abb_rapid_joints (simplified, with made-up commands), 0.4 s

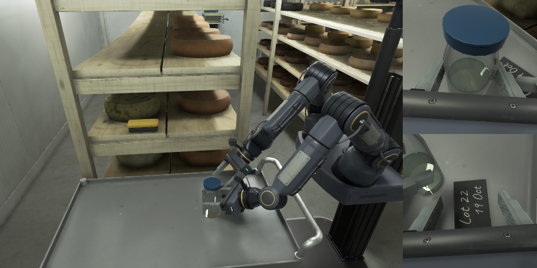R joints -60 70 -38 83 -29 5 60, 600 139 911, 70 17 -69, 24 -97 0, 80. L joints 10 47 -16 93 100 45 -144, 646 240 918, 74 -52 -43, -58 -82 0, 68. Torso joints 519. Camera 752 930 1569, -9 -87 -49, -100 10 0
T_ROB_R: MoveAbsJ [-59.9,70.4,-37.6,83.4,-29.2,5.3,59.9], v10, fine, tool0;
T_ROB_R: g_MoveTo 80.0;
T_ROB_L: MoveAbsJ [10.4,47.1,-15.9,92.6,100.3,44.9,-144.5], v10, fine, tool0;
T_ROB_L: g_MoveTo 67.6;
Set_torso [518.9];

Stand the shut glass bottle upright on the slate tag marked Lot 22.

T_ROB_R: MoveAbsJ [-60.2,52.3,-28.9,91.0,-35.3,17.9,56.4], v300, fine, tool0;
T_ROB_L: MoveAbsJ [8.7,44.9,-15.7,94.6,100.7,43.3,-144.3], v40, fine, tool0;
T_ROB_L: g_MoveTo 57.6;
